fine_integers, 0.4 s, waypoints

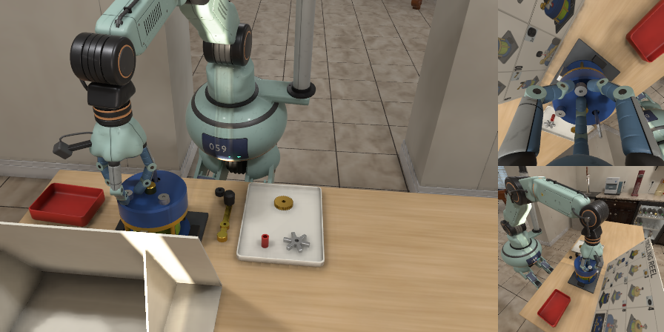R 598 -24 148, 0 -1 -100, -98 -21 0, 24, tips 0 -20 146, 17 10 147, -17 10 147. Base. Camera 1197 334 661, -80 -18 -57, -22 98 0
59750,-2441,14842,24383,-19691,101,2387,0,-1992,14633,1731,971,14667,-1724,1022,14689,0,0,0

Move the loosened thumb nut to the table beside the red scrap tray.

59751,-2440,14642,26360,-16967,115,286,0,-1466,14560,1047,579,14501,-1035,547,14511,2,0,0
